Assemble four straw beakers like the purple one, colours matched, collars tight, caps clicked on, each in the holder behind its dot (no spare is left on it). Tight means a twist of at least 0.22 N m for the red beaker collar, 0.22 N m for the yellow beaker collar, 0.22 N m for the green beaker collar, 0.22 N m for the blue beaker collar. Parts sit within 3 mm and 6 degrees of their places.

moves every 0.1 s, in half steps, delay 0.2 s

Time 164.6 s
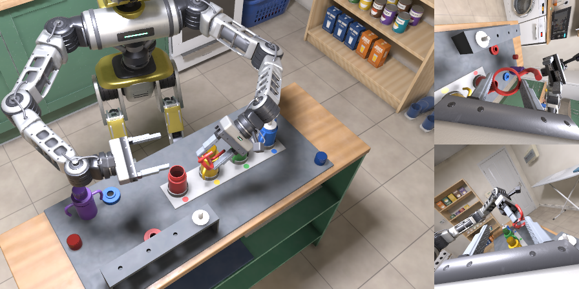C552 R474720418594500534532534411076e371721451 L500738423428557460435424507057e547721516

L437442491508494565500
L449452494506496553500
L469470496503498536500
L486486498501500517500
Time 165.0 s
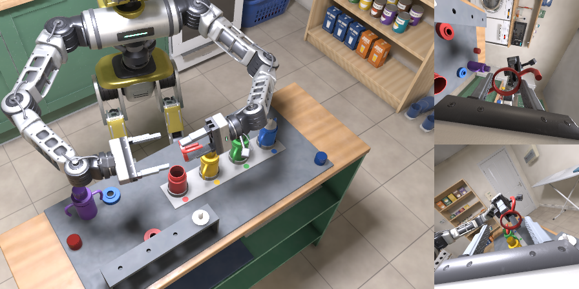C552 R473720418594500534531534411076e371721451 L483723421412511454489401498057e545731516

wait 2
L500500500500500500500
hold
R501500502
R505500503500498500500
R513500507498496501500
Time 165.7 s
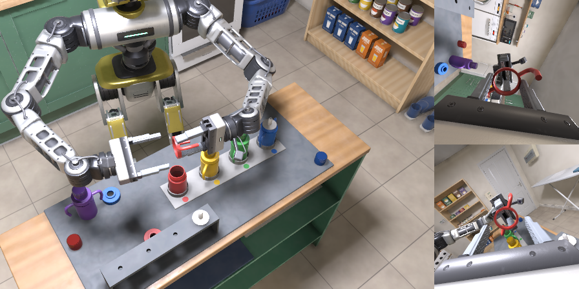C552 R474720418594500534532534411076e371721451 L481719420412501453501400497057e543735515

R526498510
R533498512
R530500509
R523500507
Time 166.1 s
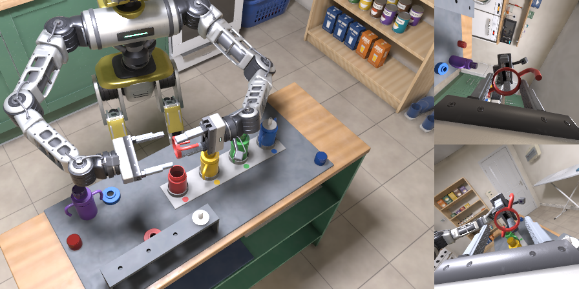C552 R477720420594501535533534412076e374721451 L480720420412501453501400497057e542736515

R514500504
R504500502500500500460
R500500500500500500460
R498500501500500500460
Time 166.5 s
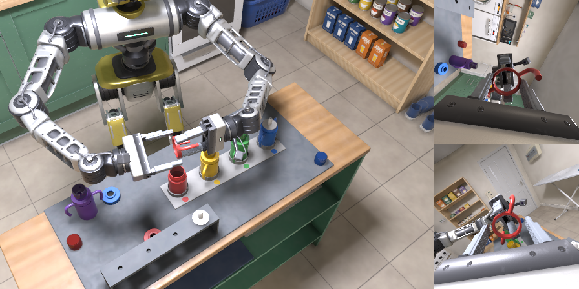C552 R482720421594501535533534412076e377721451 L481720420412501453501400497057e542735515

R498500501500500500490
R498500501500500500490
R500500500500500500490
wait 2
L500500500500500500519
hold
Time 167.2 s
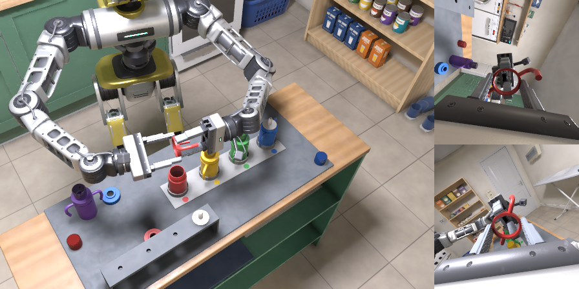C552 R482720421594501535533534412059e377721451 L480720420411501454501400497057e542735515

L500500500
hold
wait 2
R497500500 L501500502
R490500497 L511500504
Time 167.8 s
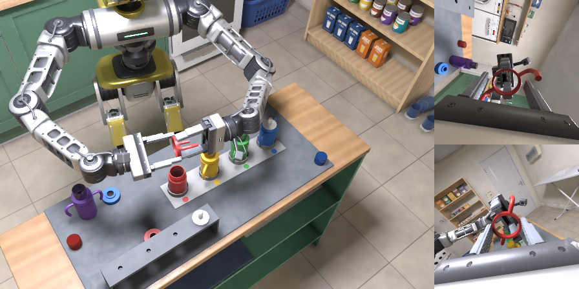C552 R482720422594501535533534412059e376721451 L481720420411501454501400497076e542735515

R482500494 L525500509
R471496489501500502500 L542500515
R464492490503500508500 L552500518
R477490500507500525500 L542500515
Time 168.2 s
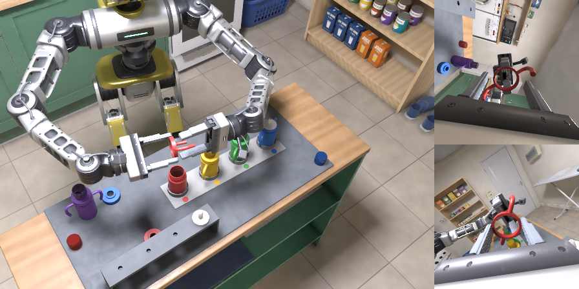C552 R479720421594501535533534412059e375721451 L484720422411501454501400497076e543735516

R495494509512502544500 L525502509
R506502518514506560500 L512502503499500498500
R510512520516512569500e519400505 L508504497499498493500
R512514521516516572500 L516512488498496478500
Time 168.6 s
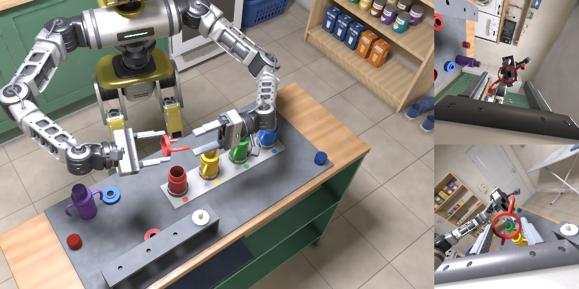C552 R475718421591521534521546414059e372713451 L492720425411501454501400497076e547735520

R510514523513522571500 L528524481495492461500
R509514521512526570500 L537534473491490443500
R506514521509530569500 L547540466491490431500
R505524519505534568500 L553542464492492425500
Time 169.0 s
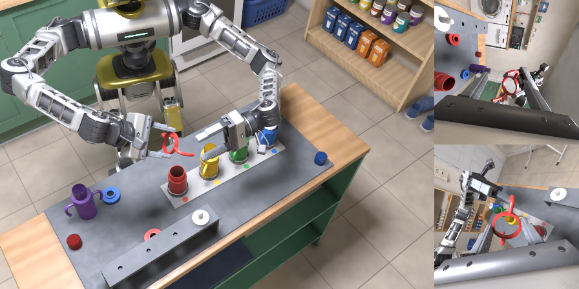C552 R477721426573563527481556420059e378692453 L497724422416518450479402499076e548731520

R505540519501536566500 L554542465492494425500
R505568519497538564500 L557540465493494424500
R505592519493540562500 L557538465495496423500
R501604517491536553500e582518514 L557536465496498424500
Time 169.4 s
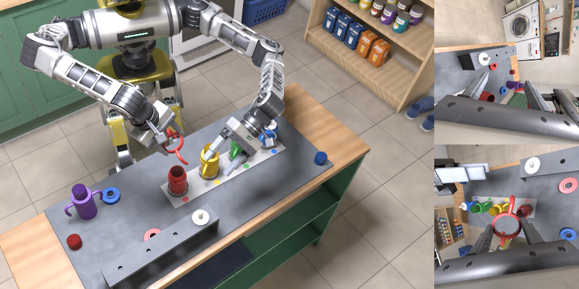C552 R478728430537592514436536432059e394677460 L508733414440557443430429502076e547719516

R501606514491530543500e567542501 L558536467497500426500
R502602509493520526500e543552489 L550530470501500433500
R501590504494510512500e522548485 L540524476501500446500
R500562503e507532489 L524516486501500466500
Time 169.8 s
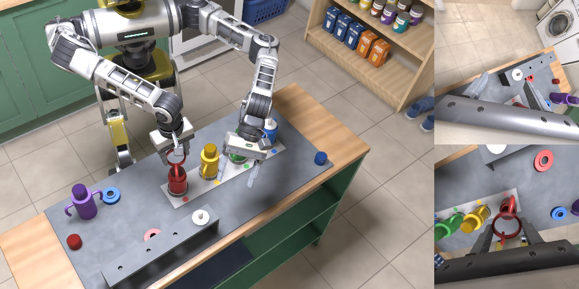C552 R479751433503600502414503450059e412680464 L521741407481579442402478503076e542709510

R500534500e503516495 L511510494500500484500
L504512499
R501502502 L500518500
hold
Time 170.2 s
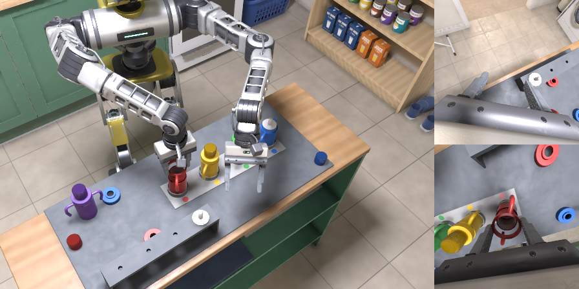C552 R479763434500600500412500452059e415688462 L526744404499582442400500503076e538706507

R500500500
hold
L500500500
hold
R500504500
R500508497
